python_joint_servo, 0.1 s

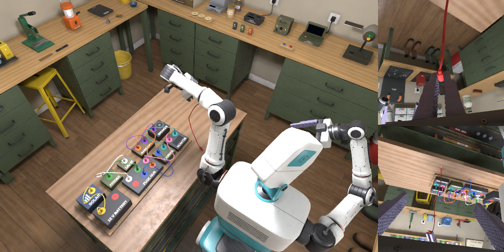R joints 85 20 -33 95 111 -96 -17, 381 21 381, -15 77 -61, -98 -19 0, 128. L joints 164 2 100 88 53 114 58, 317 430 422, 47 -53 -71, 75 66 0, 11. Torso joints 360. Base. Camera -477 -1 1325, 52 36 -77, 58 -82 1
right.servo_j([1.480, 0.345, -0.580, 1.651, 1.941, -1.683, -0.290])
right.gripper.move(0.128)
left.servo_j([2.855, 0.034, 1.746, 1.532, 0.922, 1.995, 1.014])
left.gripper.move(0.011)
torso.move(0.360)
base.move(0.000, 0.000, 0.000)

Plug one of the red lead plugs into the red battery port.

left.servo_j([2.887, -0.080, 1.633, 1.542, 0.998, 1.996, 1.252])
left.gripper.move(0.000)
